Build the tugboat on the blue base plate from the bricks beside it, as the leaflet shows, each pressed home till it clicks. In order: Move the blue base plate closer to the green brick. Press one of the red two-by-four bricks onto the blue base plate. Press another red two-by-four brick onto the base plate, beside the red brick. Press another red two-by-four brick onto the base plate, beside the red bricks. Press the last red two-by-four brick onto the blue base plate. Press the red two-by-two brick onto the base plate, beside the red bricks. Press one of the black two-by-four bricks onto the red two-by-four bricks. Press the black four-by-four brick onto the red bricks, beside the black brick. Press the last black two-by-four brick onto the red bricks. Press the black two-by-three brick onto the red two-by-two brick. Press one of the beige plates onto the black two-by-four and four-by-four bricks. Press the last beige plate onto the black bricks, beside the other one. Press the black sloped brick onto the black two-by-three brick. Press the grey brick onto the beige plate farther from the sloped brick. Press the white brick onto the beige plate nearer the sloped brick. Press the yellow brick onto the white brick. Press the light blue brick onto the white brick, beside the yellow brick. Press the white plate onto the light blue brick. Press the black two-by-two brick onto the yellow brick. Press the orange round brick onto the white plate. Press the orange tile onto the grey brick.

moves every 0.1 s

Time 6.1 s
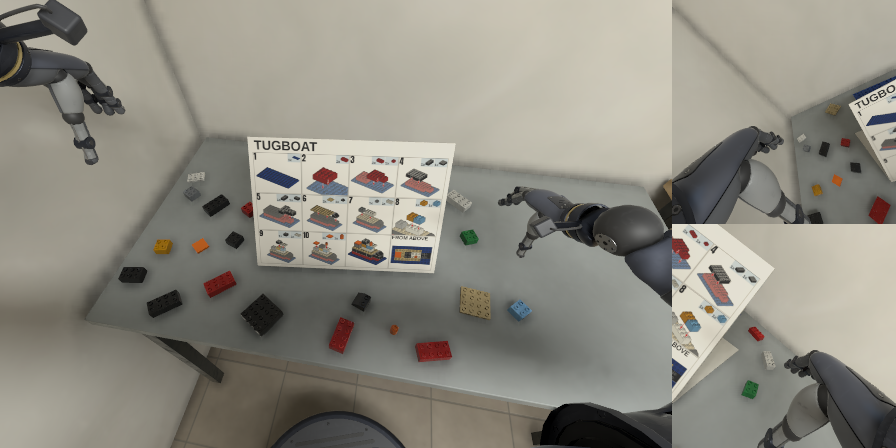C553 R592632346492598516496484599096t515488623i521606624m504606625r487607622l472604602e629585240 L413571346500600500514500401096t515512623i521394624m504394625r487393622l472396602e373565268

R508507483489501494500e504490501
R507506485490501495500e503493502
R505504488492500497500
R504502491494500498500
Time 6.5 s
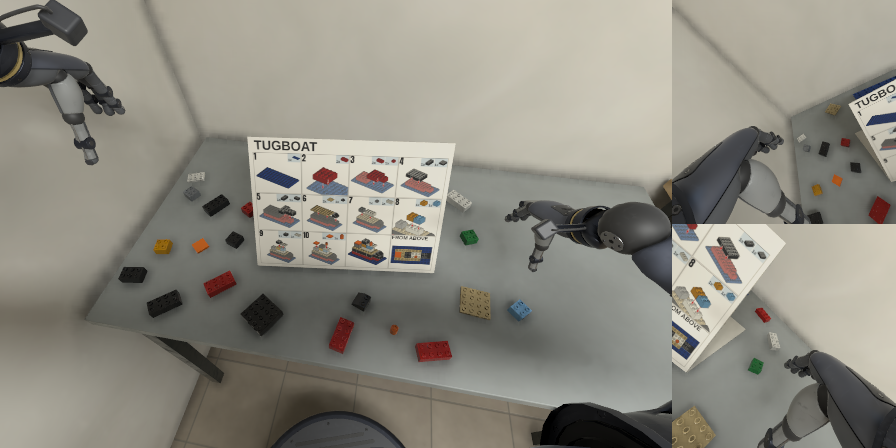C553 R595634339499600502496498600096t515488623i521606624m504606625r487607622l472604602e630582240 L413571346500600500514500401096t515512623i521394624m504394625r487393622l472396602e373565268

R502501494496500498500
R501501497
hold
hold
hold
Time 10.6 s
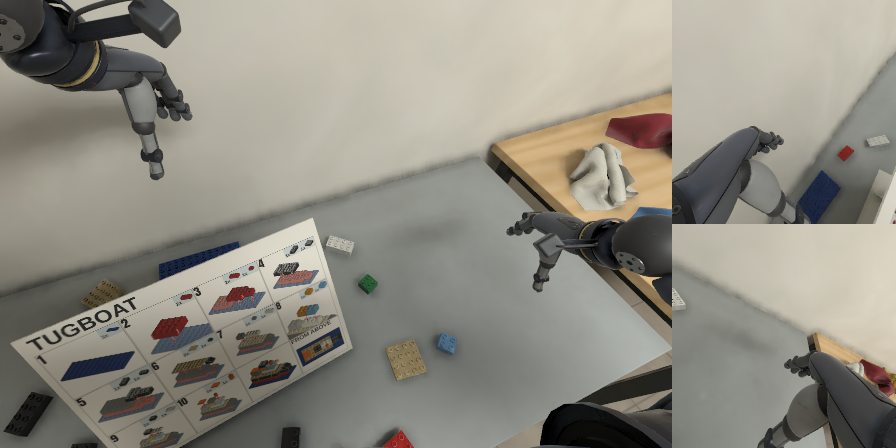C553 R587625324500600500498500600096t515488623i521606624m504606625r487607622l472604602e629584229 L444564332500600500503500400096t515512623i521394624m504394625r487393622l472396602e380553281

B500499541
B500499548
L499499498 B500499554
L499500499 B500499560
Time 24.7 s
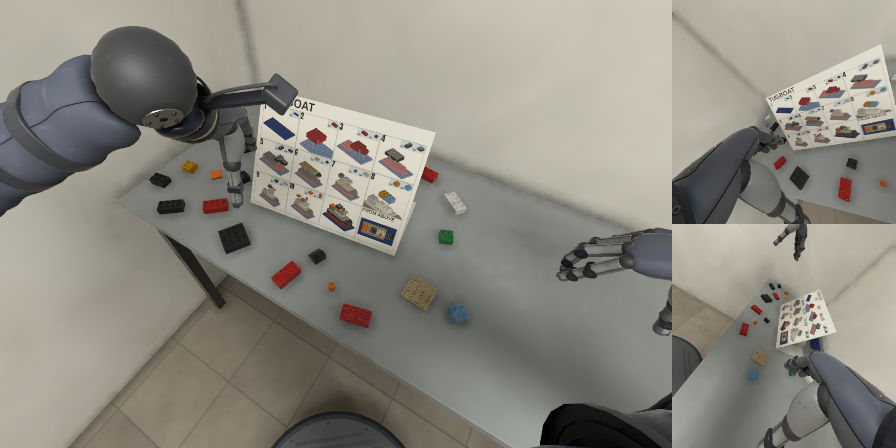C553 R591598292500600500426500567096t515488623i521606624m504606625r487607622l472604602e617597214 L464581335500600500503500400096t515512623i521394624m504394625r487393622l472396602e393561293

B500500549
B500500556
R499500500500499500500 B500500562
L499499499500499500500 B500500567
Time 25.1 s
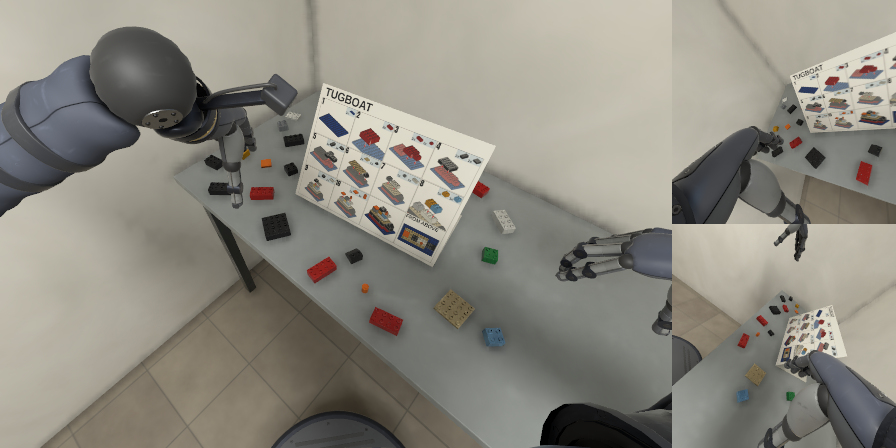C553 R591598292500600500426500567096t515488623i521606624m504606625r487607622l472604602e617597213 L464581335500600500503500400096t515512623i521394624m504394625r487393622l472396602e393561293

R499499500 B500500571
B500500575
B500500578
B500500580
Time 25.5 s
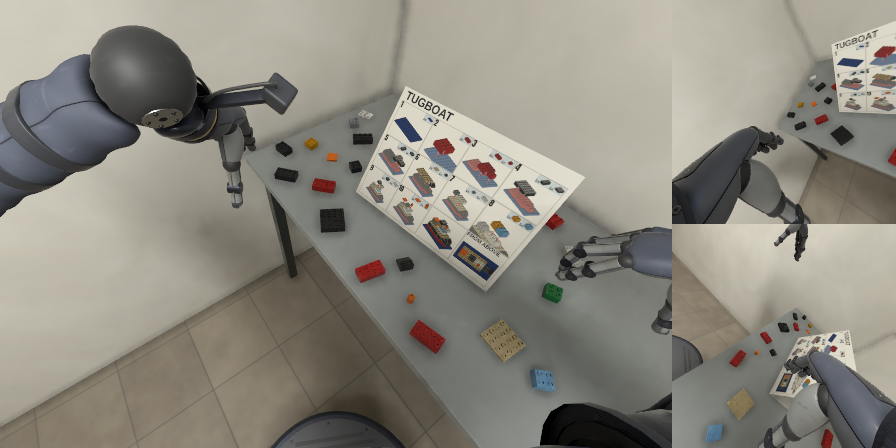C553 R591598292500600500425500567096t515488623i521606624m504606625r487607622l472604602e617597212 L464581335500600500504500400096t515512623i521394624m504394625r487393622l472396602e394561294

B500500580
L499500499 B500500580
B500500579
B501500576
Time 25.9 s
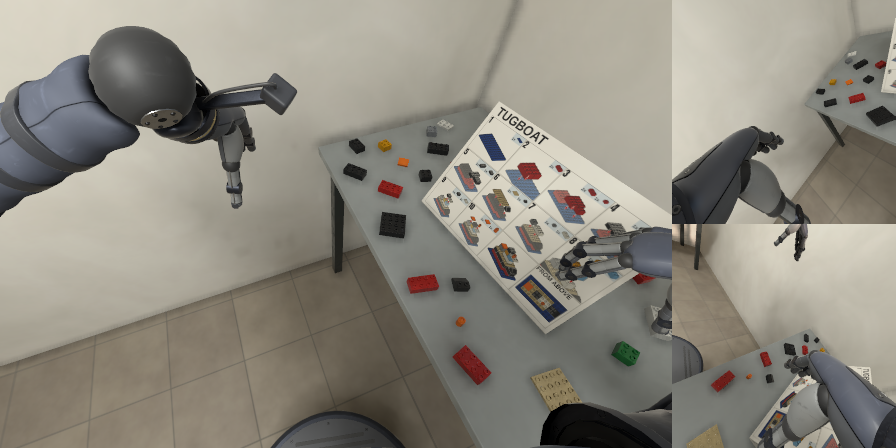C553 R591598292500600500425500567096t515488623i521606624m504606625r487607622l472604602e617597213 L464581335500600500504500400096t515512623i521394624m504394625r487393622l472396602e394561293

B501500573
B500500569
B500500564
B500500557
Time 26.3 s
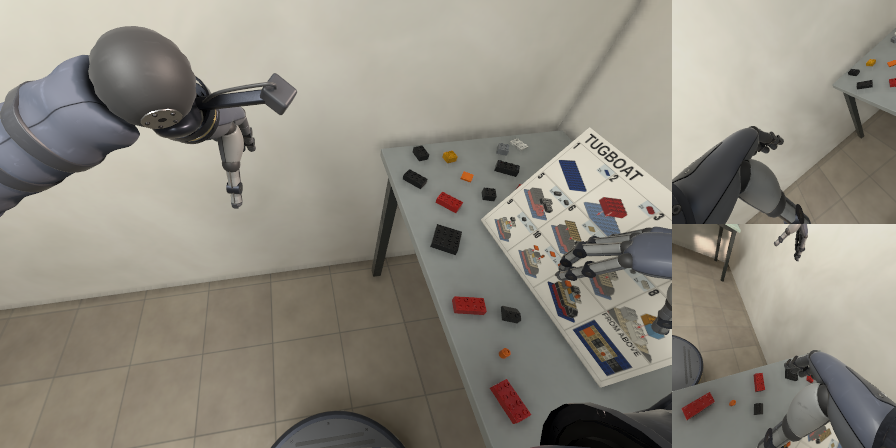C553 R591598292500600500425500567096t515488623i521606624m504606625r487607622l472604602e617597214 L464581335500600500504500400096t515512623i521394624m504394625r487393622l472396602e393561293

L501500500 B500500550
R501500499 B500500543
B500500536
B500500528
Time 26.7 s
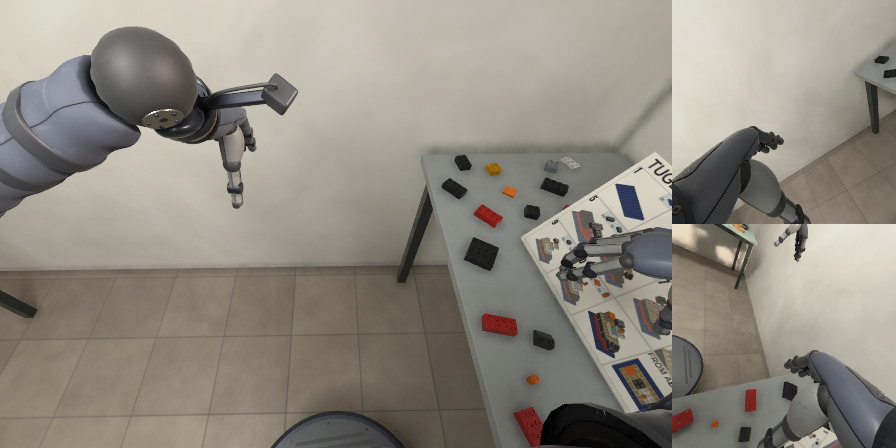C553 R591598292500600500426500567096t515488623i521606624m504606625r487607622l472604602e617597215 L464581335500600500504500400096t515512623i521394624m504394625r487393622l472396602e392561291

L501500500 B500500519
B500500509
R501501499500501500500 L501499500500501500500 B501500501
L501499500 B503500494
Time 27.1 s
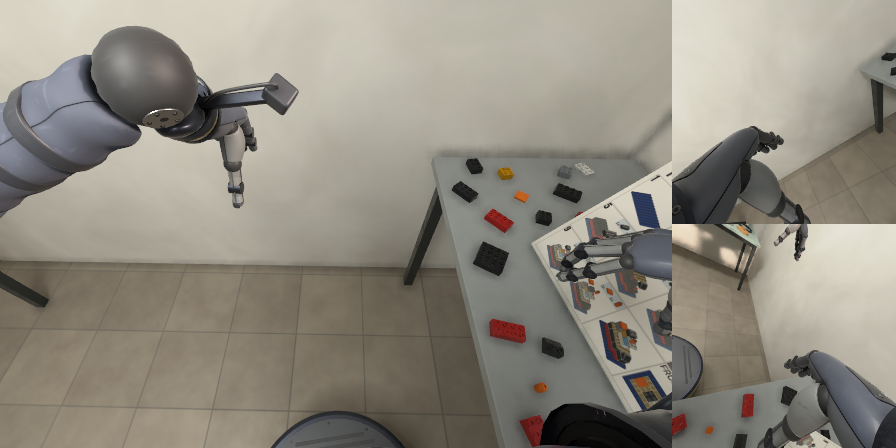C553 R591598292500600500426500567096t515488623i521606624m504606625r487607622l472604602e617597216 L464581335500600500503500400096t515512623i521394624m504394625r487393622l472396602e392561290

B507500487
B510500480
R500500502 B514500474
R501500501 L501501501 B518499469
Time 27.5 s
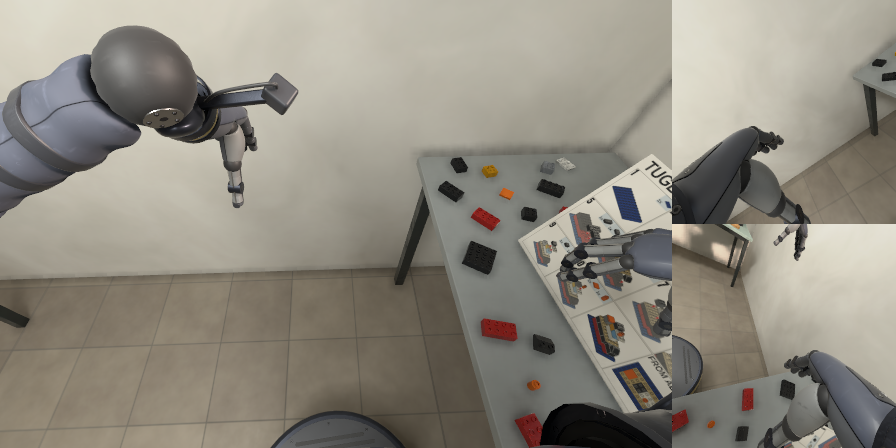C553 R591598292500600500426500567096t515488623i521606624m504606625r487607622l472604602e617598216 L464581335500600500503500400096t515512623i521394624m504394625r487393622l472396602e391561288

B521499463
B523499458
B526499453
B530499447
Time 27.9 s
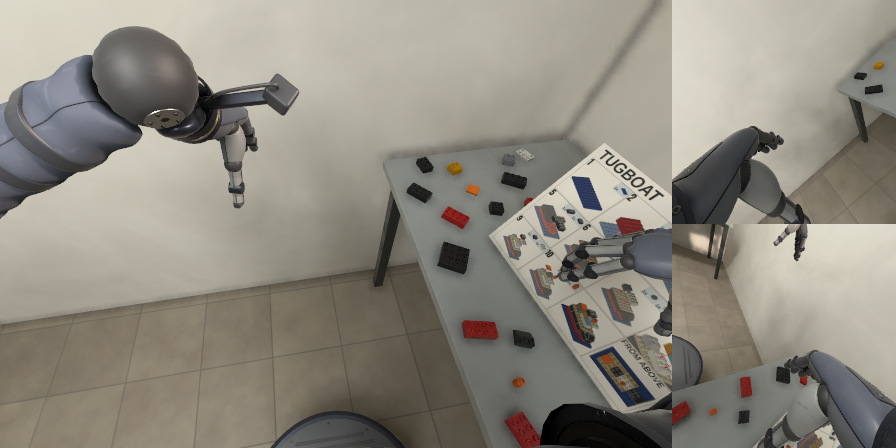C553 R591598292500600500426500567096t515488623i521606624m504606625r487607622l472604602e617598217 L465581335500600500503500400096t515512623i521394624m504394625r487393622l472396602e391561287

R500500500 L501500501 B533498442
B535498437
R501501500 B537498435
B539497431
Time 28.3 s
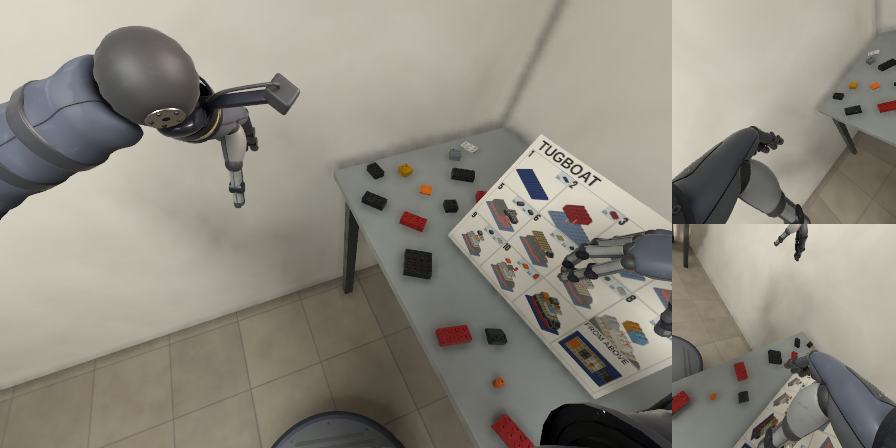C553 R591598291500600500426500567096t515488623i521606624m504606625r487607622l472604602e617598216 L465581335500600500503500400096t515512623i521394624m504394625r487393622l472396602e390561286

B541497427
R501500500 B542497425
L501500501 B544497423
B545496420
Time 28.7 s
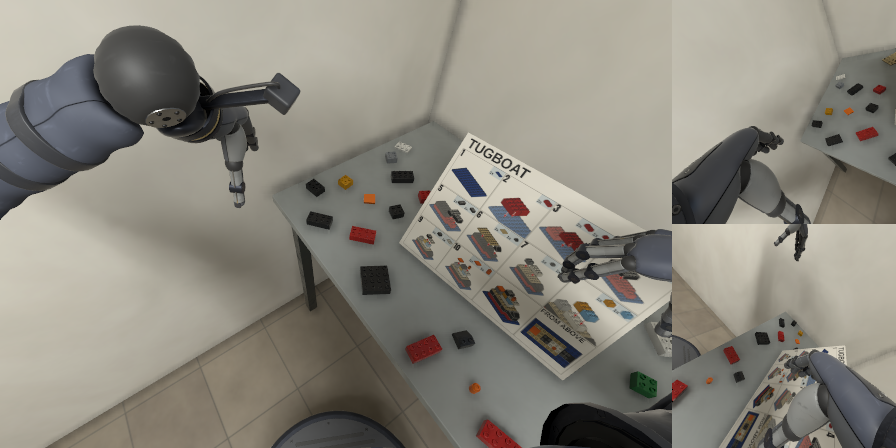C553 R592598291500600500426500567096t515488623i521606624m504606625r487607622l472604602e617598217 L465581335500600500503500400096t515512623i521394624m504394625r487393622l472396602e390561285

B546496419
B546496419
B546496419
B546496418
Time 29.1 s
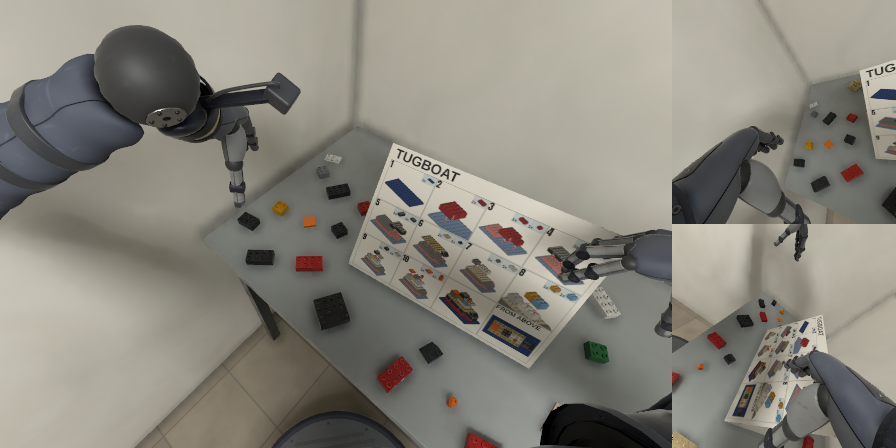C553 R592598291500600500426500567096t515488623i521606624m504606625r487607622l472604602e617598216 L465581335500600500503500400096t515512623i521394624m504394625r487393622l472396602e390561285

B546496419
B545496420
B544496422
B543496424
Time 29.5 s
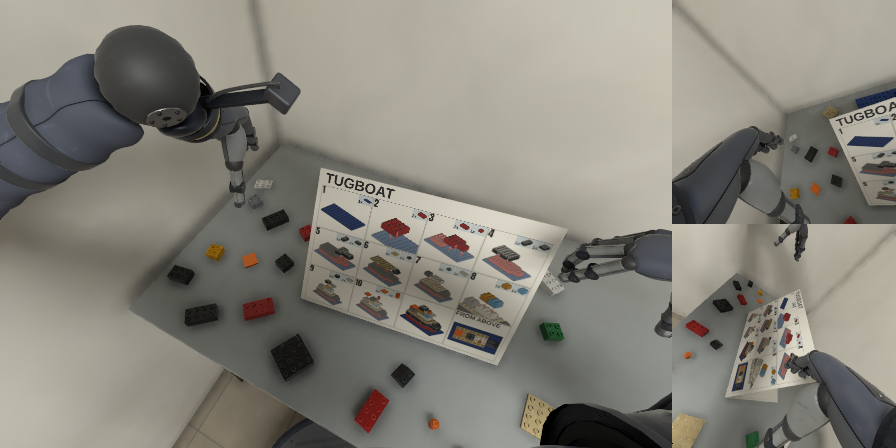C553 R592598291500600500426500567096t515488623i521606624m504606625r487607622l472604602e617598216 L465581335500600500503500400096t515512623i521394624m504394625r487393622l472396602e390561285

B542496427
B541497430
B539497433
B536497435
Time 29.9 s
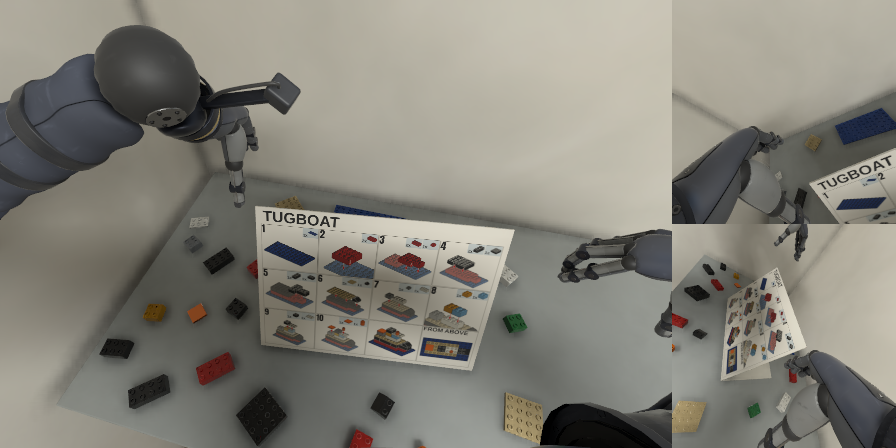C553 R592598291500600500426500567096t515488623i521606624m504606625r487607622l472604602e617598216 L465581335500600500503500400096t515512623i521394624m504394625r487393622l472396602e391561285

B533497440
B531497446
B529498452
L499500499 B526498458
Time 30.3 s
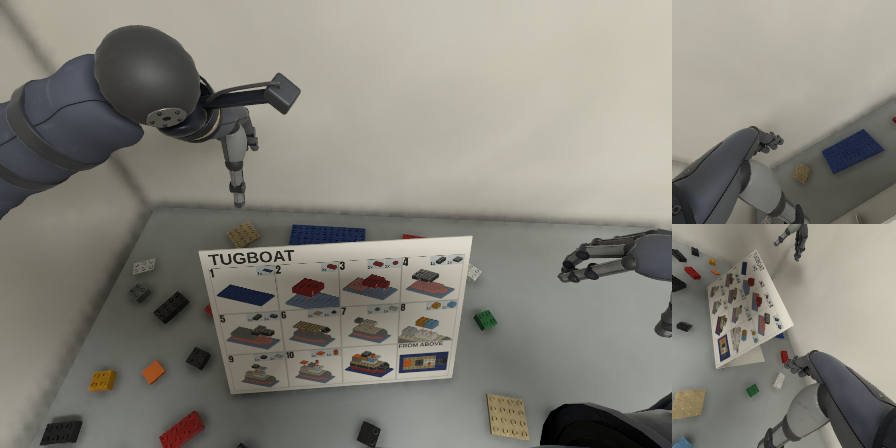C553 R592598291500600500426500567096t515488623i521606624m504606625r487607622l472604602e616598216 L465581335500600500503500400096t515512623i521394624m504394625r487393622l472396602e391561287

R499500501 B522498463
B519498469
B516499475
B513499480
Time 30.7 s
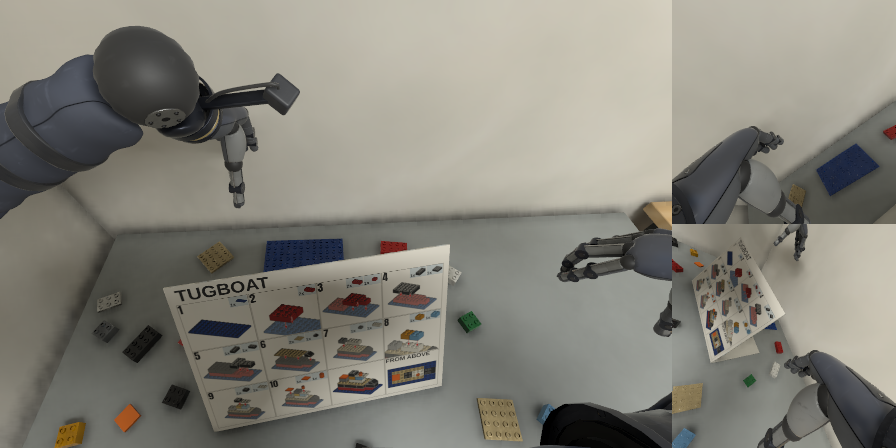C553 R591598292500600500426500567096t515488623i521606624m504606625r487607622l472604602e616598216 L465581335500600500503500400096t515512623i521394624m504394625r487393622l472396602e391561289

B509499485
R499499500 L498499499 B506499490
R499499499
hold
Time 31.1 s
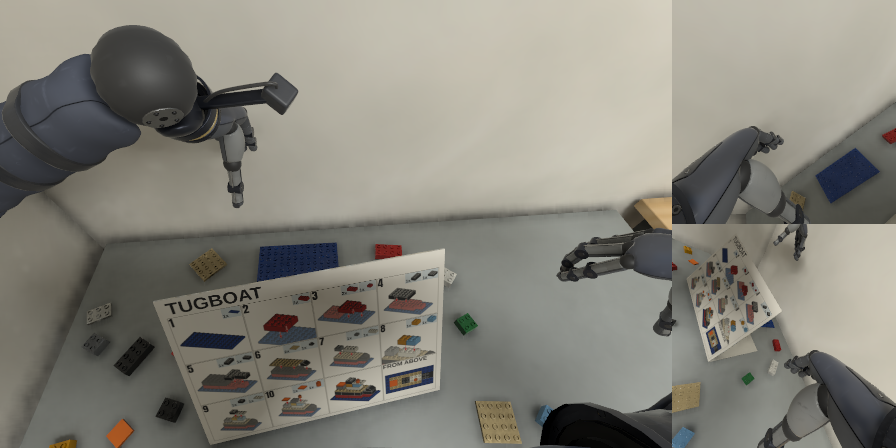C553 R591598292500600500426500567096t515488623i521606624m504606625r487607622l472604602e617597215 L464581335500600500503500400096t515512623i521394624m504394625r487393622l472396602e392561290

L500500499
hold
hold
hold
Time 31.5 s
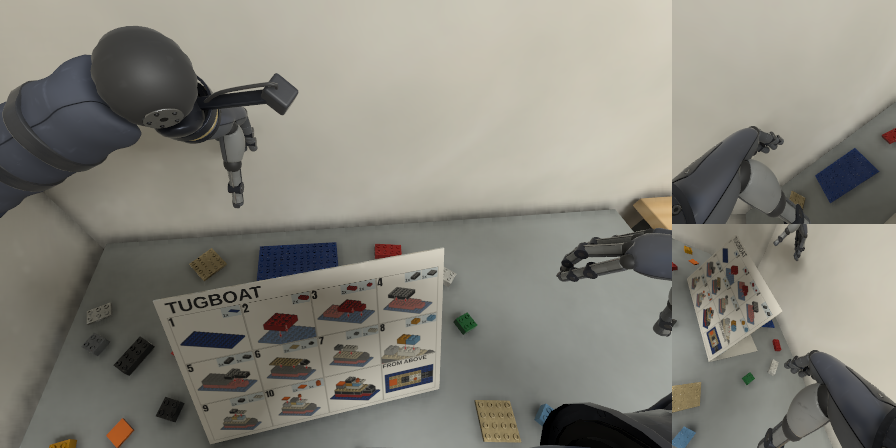C553 R591598292500600500426500567096t515488623i521606624m504606625r487607622l472604602e617597216 L464581335500600500503500400096t515512623i521394624m504394625r487393622l472396602e392561290

hold
hold
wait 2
B500500500
Li499500500m500505500r500501500
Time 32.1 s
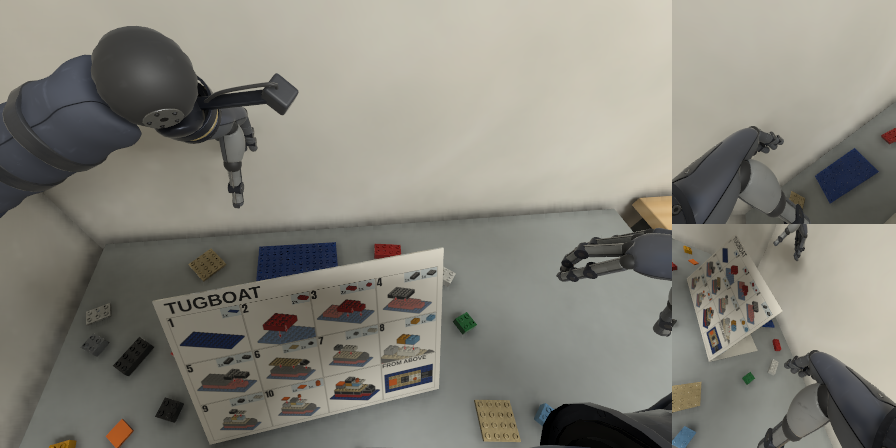C553 R591598292500600500426500567096t515488623i521606624m504606625r487607622l472604602e617597216 L464581335500600500503500400096t515512623i521394624m504394625r487393622l472396602e392561290

Li497500500m500529496r500518501l500505503
Li496500500m501554477r500547490l503533506
Li495500500m502553460r502563461l507560489
Lm502532455r503545449l507558460
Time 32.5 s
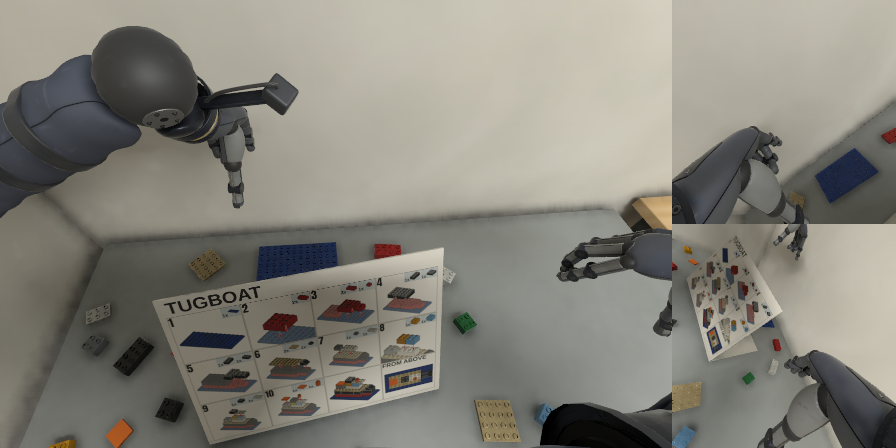C553 R591598292500600500426500567096t515488623i521606624m504606625r487607622l472604602e617598216 L464581335500600500503500400074t515512623i516395624m505451595r489452599l477444602e392561290

Lm501511470r502520460l502531454
Ll501506468
Lr500501493l501500491
Lr500500495l501500496
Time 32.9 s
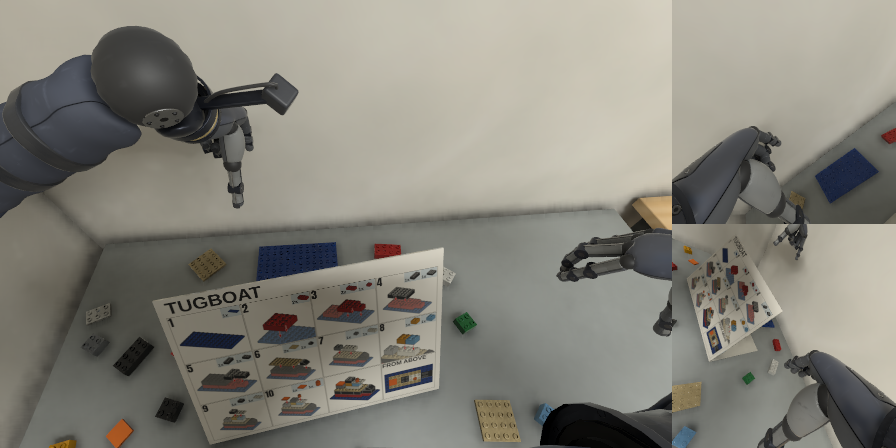C553 R591598292500600500426500567096t515488623i521606624m504606625r487607622l472604602e617598216 L464581335500600500503500400072t515512623i515395624m506456575r490460569l479462562e392561290

Lr500499496
Lr500500498
Lr500500499
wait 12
L508500493500498500500t500493502i500513502e506492505
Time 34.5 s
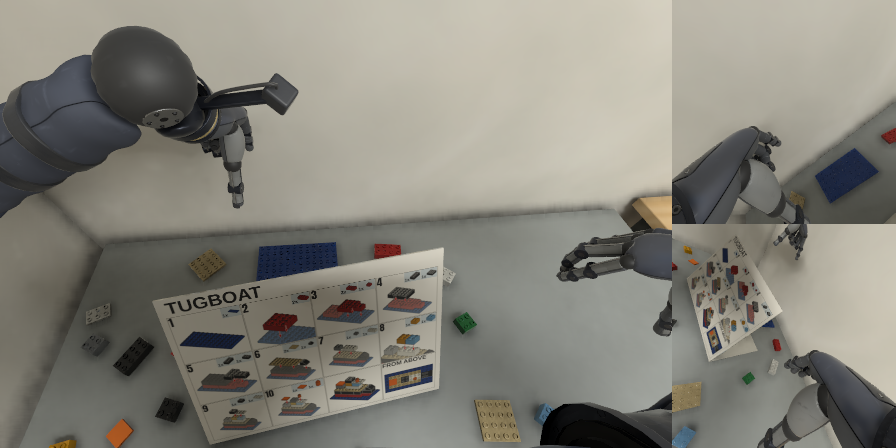C553 R591598292500600500426500567096t515488623i521606624m504606625r487607622l472604602e617598216 L464581335500600500503500400072t515512623i515395624m506456575r490460566l479461560e392561290

L518499485500495500500t500488501i500517498e512483511
L527499478500493500500t500489501i500516496e517472515
Re500499499 L533499473500491500500t500490499i500512487e525464518
L536499469500489500500t500491495i501512485e536458520
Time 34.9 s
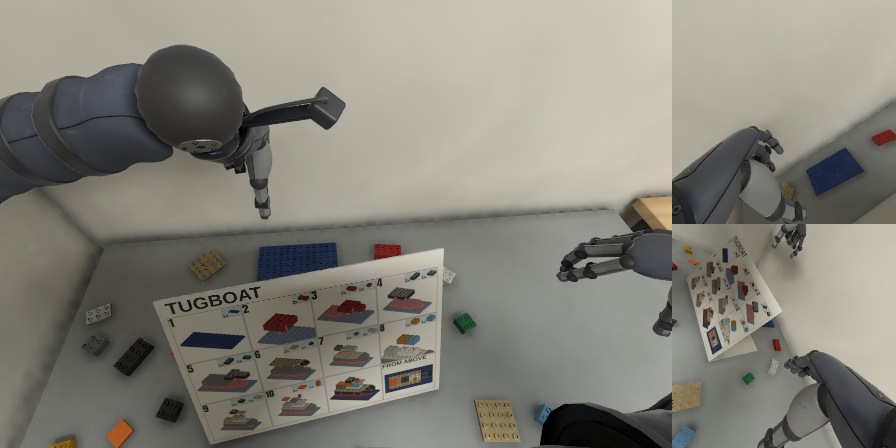C553 R591598292500600500426500567096t515488623i521606624m504606625r487607622l472604602e617597216 L475581326501600500513500401049t515500624i515415619m506456575r490460566l479461560e399550297

L538499467499487500500t500489488i501511488e546457520
L540498467499485500500t501488483i501503494e554455517
L540498469500485500500t500490487i500502499e559455511
L540498475500485500500t499496498i500503499e561455503
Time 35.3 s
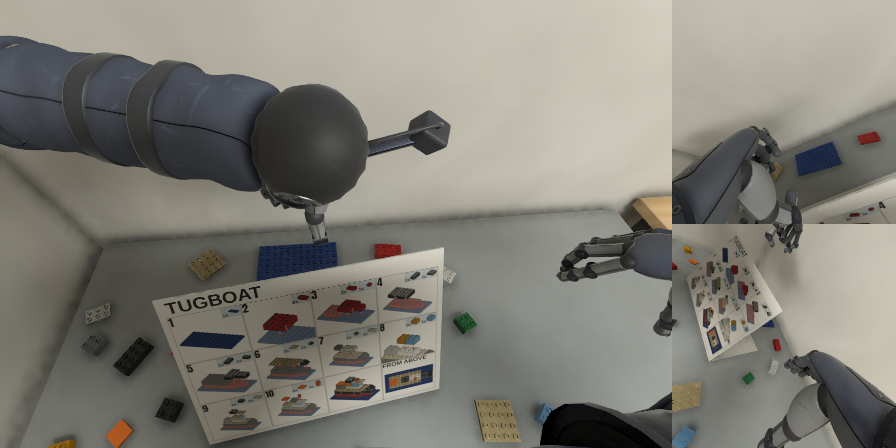C553 R591598292500600500426500567096t515488623i521606624m504606625r487607622l472604602e617597216 L492580312500600501534501406030t516485609i516424608m506456575r490460566l479461560e422530304

L535499484499484500500t499496504i501510498m500500498r500499498l500499498e554456495
L511499509499484500500t500497498i500502500m501500500r500499500l500499500e524462488
L485499533500485500500t501499496l500500501e495470486
L470500543500485499500m500500501r500500501l500501501e481485491
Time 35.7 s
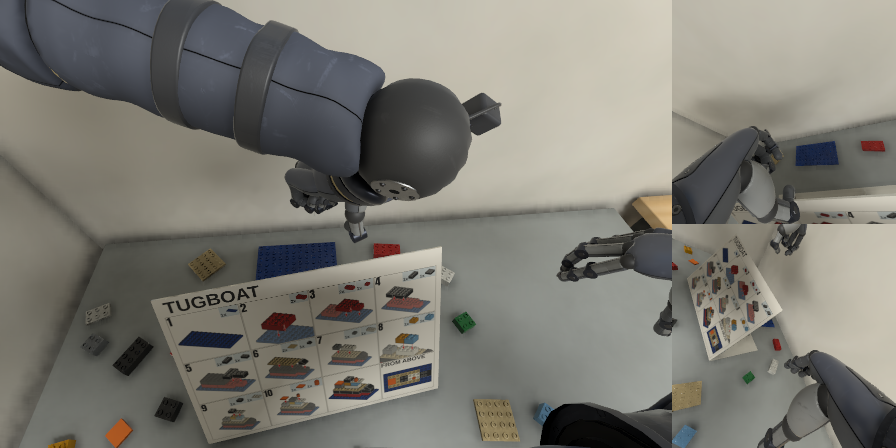C553 R591598292500600500426500567096t515488623i521606624m504606625r487607622l472604602e616597216 L498580315499600500556501417023t516481608i517429607m507456574r490459566l479460559e434513300

L467503543500486499500t501499498e479501498
L470510541500487499500e481511502
L473517539500488500500e485514504
L475525535500491501500t500499500
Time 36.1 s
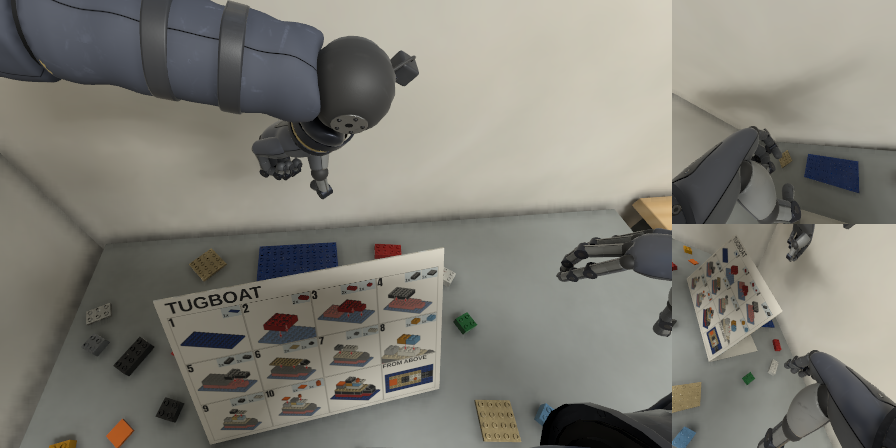C553 R591598292500600500426500567096t515488623i521606624m504606625r487607622l472604602e617597215 L485584333500600500572500430023t517480606i517427608m506456574r490460566l478461560e427516300

L478533529500494500500
L482541523
L487546517
L492549510
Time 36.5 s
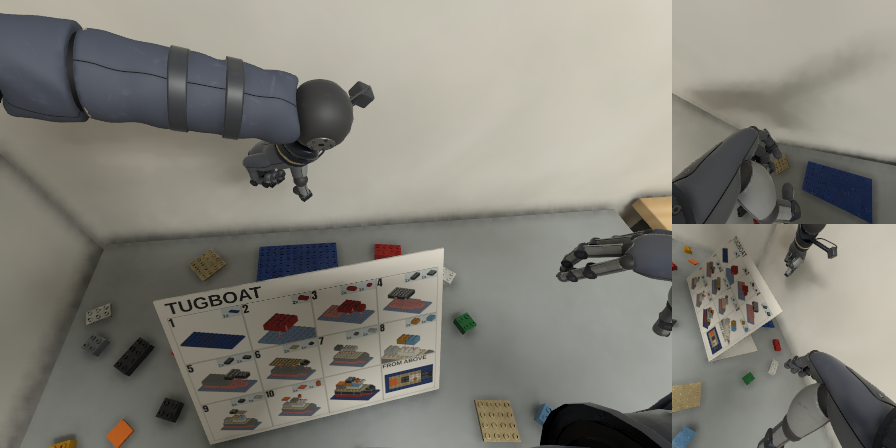C553 R591598292500600500426500567096t515488623i521606624m504606625r487607622l472604602e617597215 L477602344500600499576499434023t517479606i517427608m506456574r490460566l478461560e424528303

L496550506
L499551502501500500500
L500551501
L500551500e504537504
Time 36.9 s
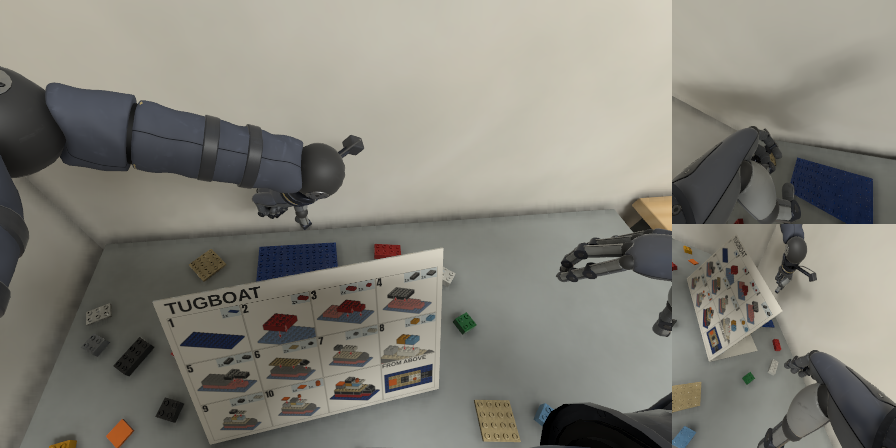C553 R591599292500600500426500567096t515488623i521606624m504606625r487607622l472604602e617597215 L476625346500600500575500434023t517479606i517427608m506456574r490460566l478461560e425542307

Re501500501 L500551499e504542502
L500548500e501546499
L499544500e502542497
L499540499
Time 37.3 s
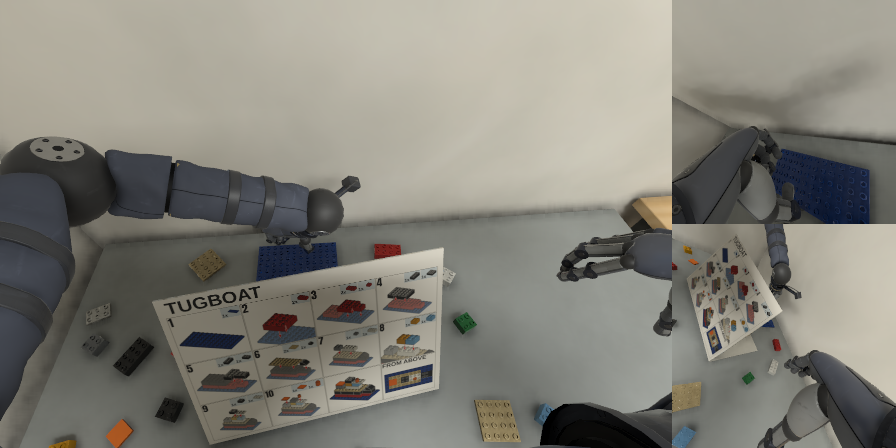C553 R591598292500600500426500567096t515488623i521606624m504606625r487607622l472604602e617597215 L476646346500600499575500434023t517479606i517427608m506456574r490460566l478461560e427561306

L500534500e505528496
L500528500e502529494
L500523500
L499517500
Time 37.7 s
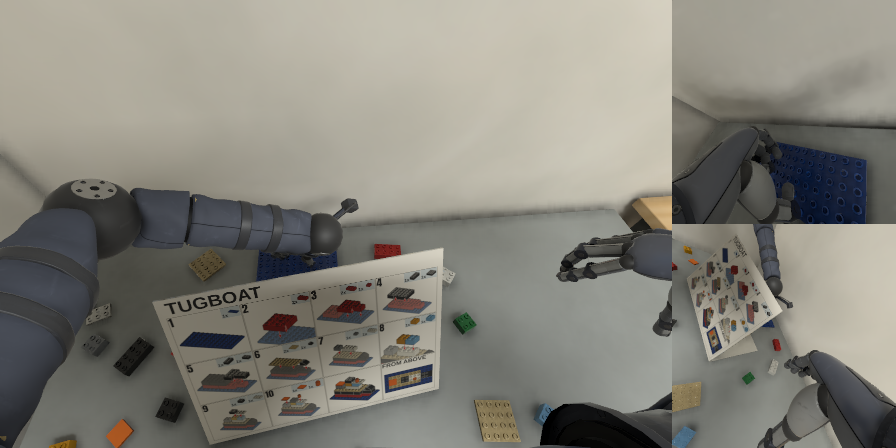C553 R591599292500600500426500567096t515488623i521606624m504606625r487607622l472604602e617597215 L475659346500600500575500434023t517479606i517427608m506456574r490460566l478461560e428573304

L500512499
L501506500
hold
hold
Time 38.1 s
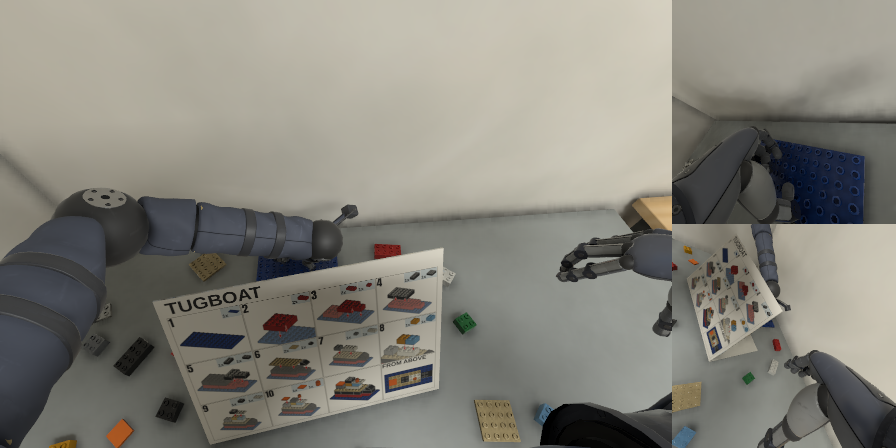C553 R591599292500600500426500567096t515488623i521606624m504606625r487607622l472604602e617597215 L476663346500600500575500434023t517479606i517427608m506456574r490460566l478461560e429575304

hold
L498502499
L498504499
L499506499
L500506500
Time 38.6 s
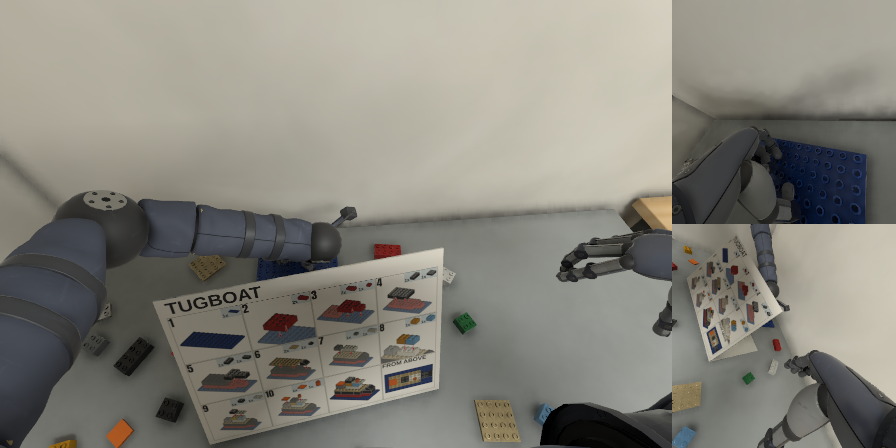C553 R591599292500600500426500567096t515488623i521606624m504606625r487607622l472604602e617597215 L475664345500600500575500434023t517479606i517427608m506456574r490460566l478461560e429576304

L500505500
L500503500
hold
hold
Lt500496500i500504500
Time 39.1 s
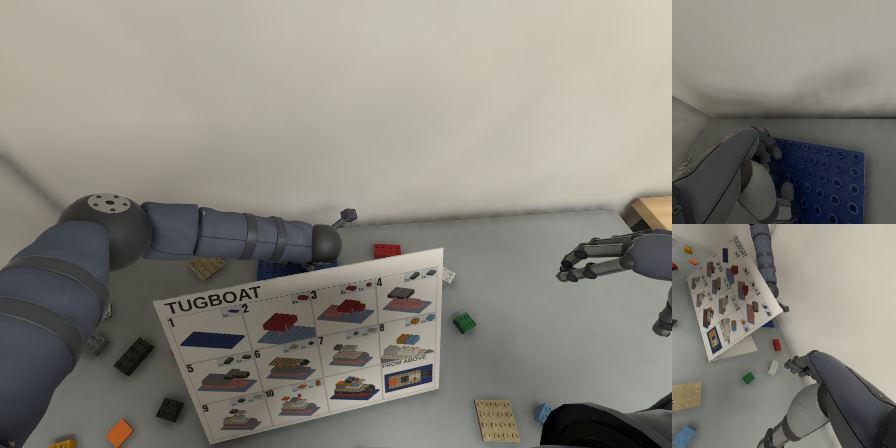C553 R591599292500600500426500567096t515488623i521606624m504606625r487607622l472604602e617597216 L475665346500600500575500434022t517479606i517428607m506456574r490460566l478461560e430577303

hold
L499502500500500501500t501496500i501505500
Lt501497500i501505500
Lt501498501
Lt500499501i499500500
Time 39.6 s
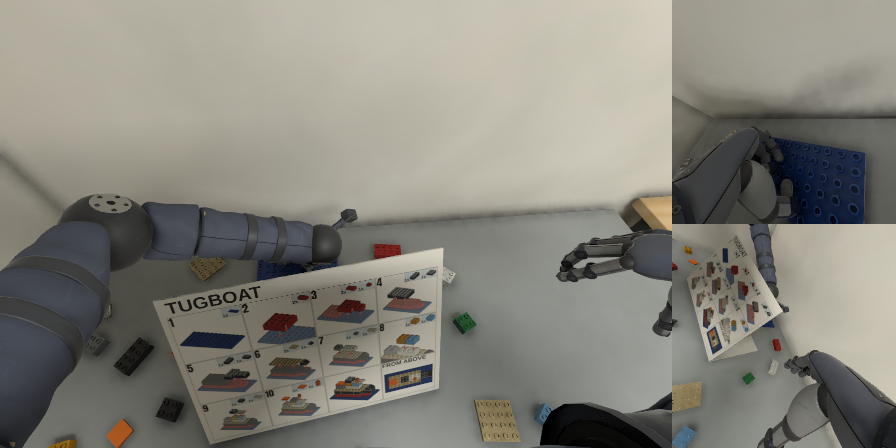C553 R591599292500600500426500567096t515488623i521606624m504606625r487607622l472604602e617597216 L475665346500600500575500434015t517475606i517433608m506456574r490460566l478461560e430577303

Lt500498499i500504498m500500499r500500499
Lt500494497i501508496m500500497r500500497l501499497
Lt501490497i502512495
Lm500500497r500500497
Lt501489496i502513495m500500497r500500497l501500498
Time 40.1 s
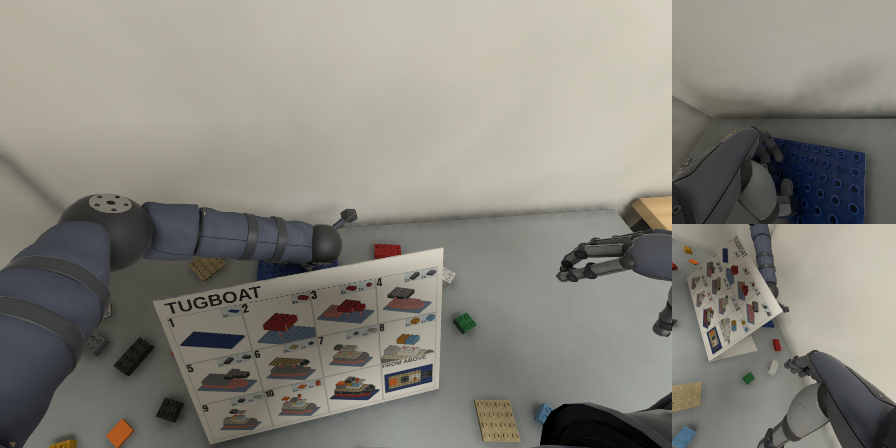C553 R591599292500600500426500567096t515488623i521606624m504606625r487607622l472604602e617597216 L475665346500600500575500434015t517475606i517433608m506456571r490460563l479460557e430577303

Lm500500497l501500498
Lm500500497r500500497l500500498
hold
Lm500500497r500499497l500500498
L500501499
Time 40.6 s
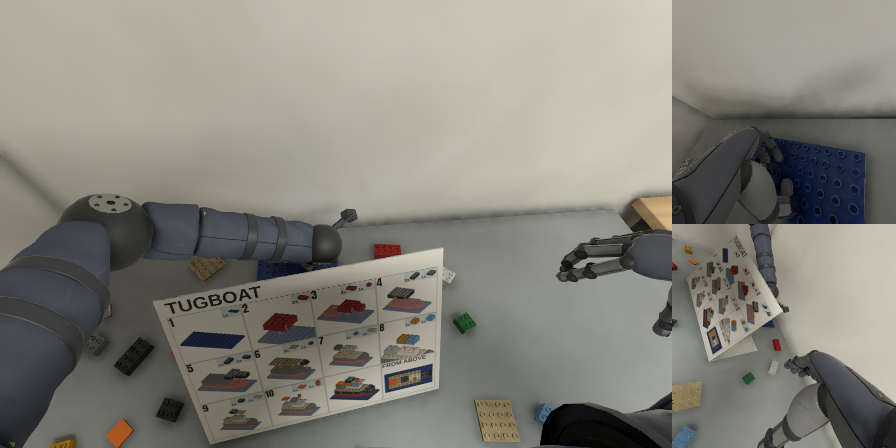C553 R591599292500600500426500567096t515488623i521606624m504606625r487607622l472604602e617597216 L475665346500600500575500434015t517475606i517433608m506456566r490459559l479460554e430577303

L500494499m500500497r500499497l500499498
L500485500
L499473501500501500500t500492497i502510496m500499498r500499498l500499498e491482504
L498464500500503500500t500495498i501507497m500499498l500499499e488475505
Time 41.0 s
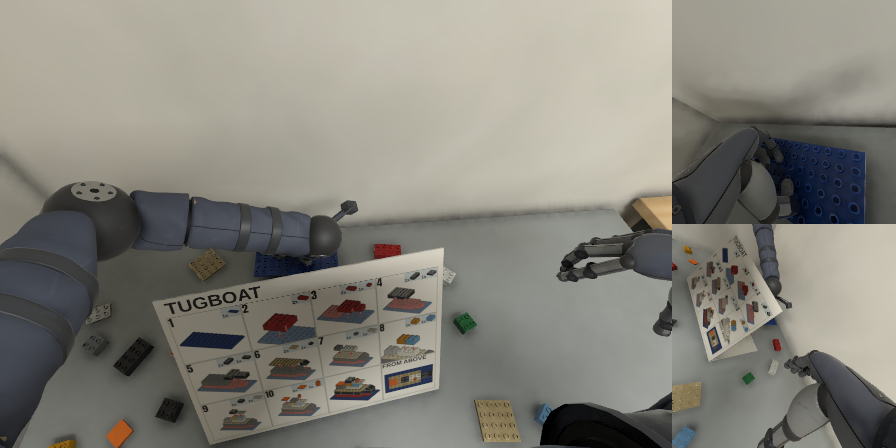C553 R591598292500600500426500567096t515488623i521606624m504606625r487607622l472604602e617597215 L475657345500600500574500433015t517475607i517433608m506456564r490458556l478459551e428573304

L497456500500504500500t500494497i502508496r499499499l500499499e485471504
L496451501500505500500t500493497i502509496r499499499e482468502
L495448502500506500500t500491496i502510495e481466500
L495448501499507500500t500490496i501511495e481466498
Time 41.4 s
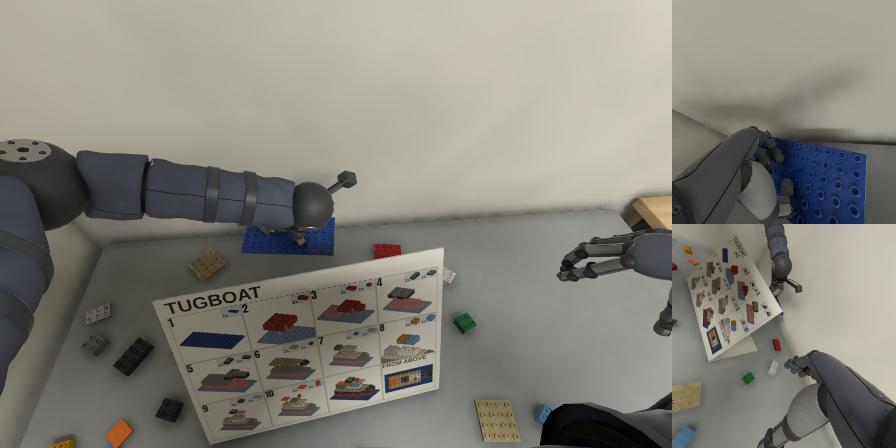C553 R591598292500600500426500567096t515488623i521606624m504606625r487607622l472604602e617597215 L473635346500600501569501427016t517475607i518433608m506455563r490457556l478458551e420559305

L495447501499507500500t501489495i502512494e483467497
L495447502500507500500i502513494e484468495
L494447502500507500500t501488495e484468493
L495448501500507500500t500488495e486469492
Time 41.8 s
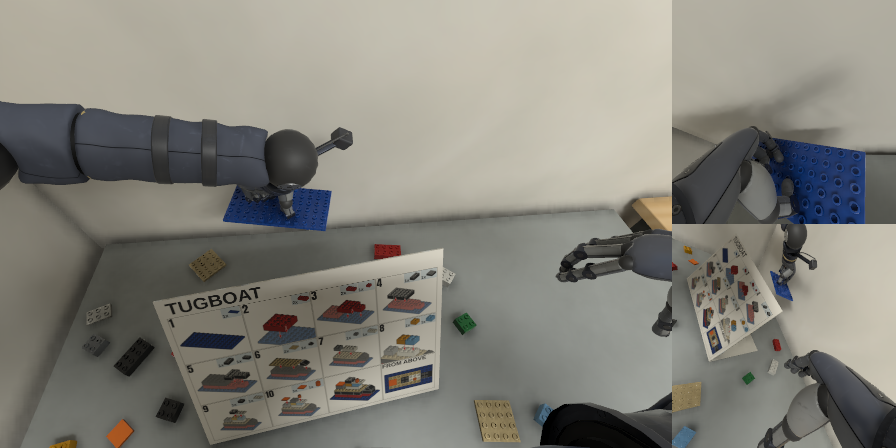C553 R591599292500600500426500567096t515488623i521606624m504606625r487607622l472604602e617597215 L471611347500600500560500420015t517475607i517433608m506455563r490457556l478458551e412544303

L495448501500507500500e486470490
L495448501499506500500e489472490
L495453501499505500500e490476490
L496458501500504500500e492479491
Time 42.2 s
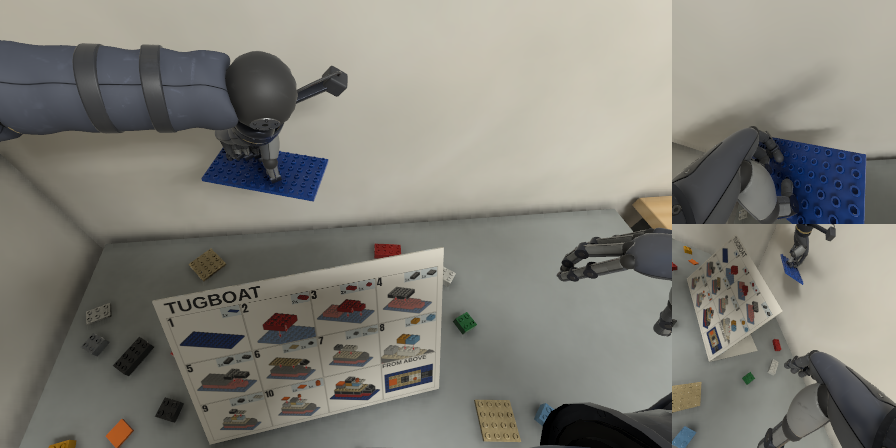C553 R591598292500600500426500567096t515488623i521606624m504606625r487607622l472604602e617597216 L469589347500600500553500415015t517475607i517433608m506455563r490457556l478458551e407532299

L497467501500503500500e495484493
L498476501500502500500e497488495
L498487501500501500500
hold
